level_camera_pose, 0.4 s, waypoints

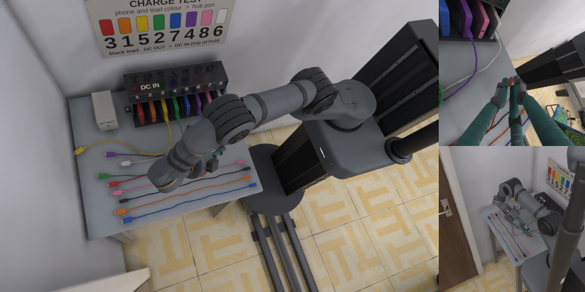R 158 873 374, 59 58 56, 41 -82 41, 15. Base. Camera 960, 16 91 39, 99 -17 0
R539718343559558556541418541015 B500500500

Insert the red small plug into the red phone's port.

R512718344529557576520418554000
